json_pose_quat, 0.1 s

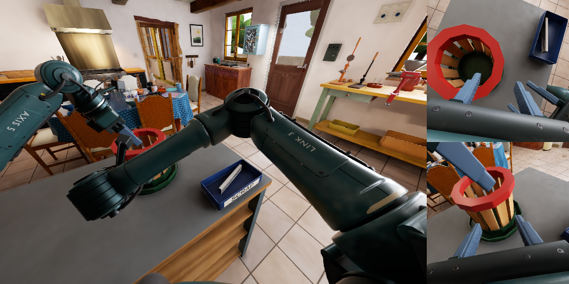R 492 69 186, 86 -11 -50, -13 -99 0, 65. L 568 78 249, 17 -40 -90, -92 -39 -1, 65. Base. Camera 112 -31 492, 78 -29 -56, -35 -94 0
{"right": {"position": [0.492, 0.069, 0.186], "rotation": [0.031, 0.865, -0.059, 0.497], "gripper": 0.065}, "left": {"position": [0.568, 0.078, 0.249], "rotation": [0.121, 0.812, -0.540, 0.188], "gripper": 0.065}, "base": [0.000, 0.000, 0.000]}

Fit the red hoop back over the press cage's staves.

{"right": {"rotation": [0.031, 0.865, -0.060, 0.497]}, "left": {"position": [0.564, 0.086, 0.268], "rotation": [0.121, 0.812, -0.540, 0.186]}}
